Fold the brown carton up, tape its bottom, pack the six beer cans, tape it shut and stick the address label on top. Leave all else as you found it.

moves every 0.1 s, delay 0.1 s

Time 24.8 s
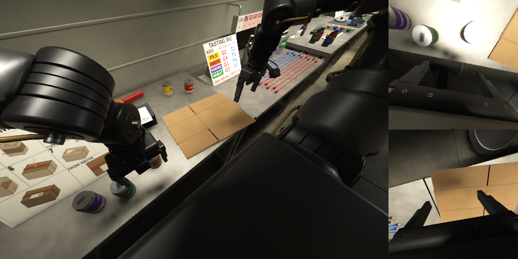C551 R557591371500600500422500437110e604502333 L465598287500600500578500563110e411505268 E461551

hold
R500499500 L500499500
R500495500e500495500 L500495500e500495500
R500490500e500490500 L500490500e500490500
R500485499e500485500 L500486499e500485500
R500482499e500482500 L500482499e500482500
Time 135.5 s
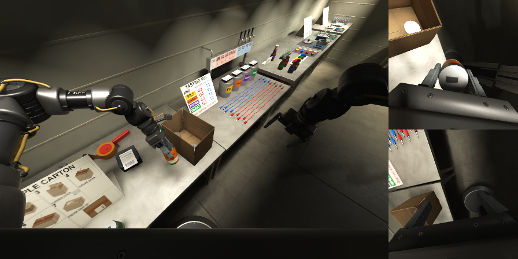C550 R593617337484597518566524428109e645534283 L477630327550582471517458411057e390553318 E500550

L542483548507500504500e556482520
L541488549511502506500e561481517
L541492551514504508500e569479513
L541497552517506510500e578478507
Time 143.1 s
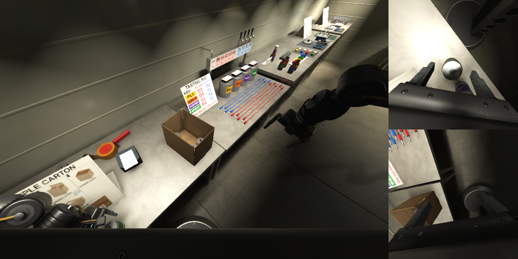C550 R593618337484597518566524428109e645534283 L412676257524597497486500401085e344571254 E500550

L499531500500500500468
L500519500
hold
hold
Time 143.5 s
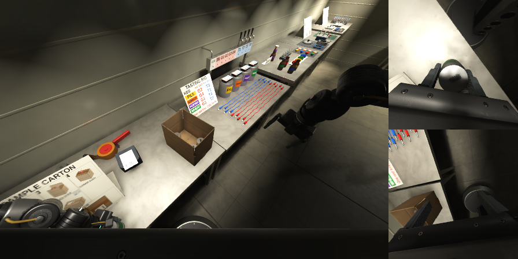C550 R593618337484597518566524428109e645534283 L412686257524597497486500401057e346576257 E500550

L500500499
L500492499500500500494
L500482499
L501473502499499499500
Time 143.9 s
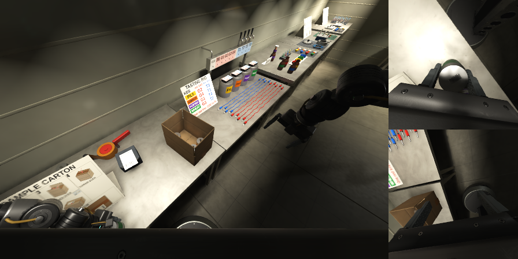C550 R593618337484597518566524428109e646534283 L412685257524597497486500401057e346576257 E500550

L504467506498498497500
L511462519496495493500
L517461532494491490500
L524466544491488489500
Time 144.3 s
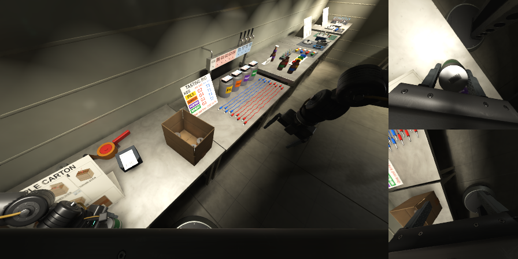C550 R593618337484597518566524428109e645534284 L415669263531595494491497400057e343567254 E500550

L529473551490487490500
L532479554491486491500
L534480553492486493500
L536480551492486495500e518501545
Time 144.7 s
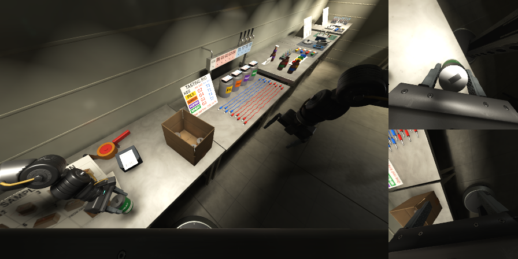C550 R593618337484597518566524428109e646534283 L426659281544589489507485401057e347567265 E500550

L537479549492485496500e521496546
L538478549492484498500e524496545
L539477548492484500500e527495544
L539476546493484501500e530493543
